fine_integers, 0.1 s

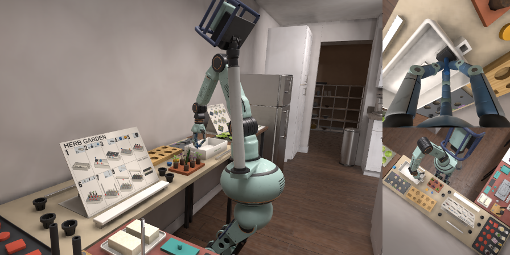R 324 -131 84, 2 0 -100, 95 32 2, 9, tips 0 -12 146, 12 7 146, -10 6 147. Base. Camera -456 1254 517, 51 -84 -19, -85 -52 3
32417,-13099,8395,18213,25451,178,944,0,-1236,14616,1195,734,14646,-1023,584,14675,0,0,0

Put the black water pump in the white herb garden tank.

32417,-13098,8295,18216,25453,176,2394,0,-2136,14616,1995,1134,14646,-1923,1084,14675,0,1,0
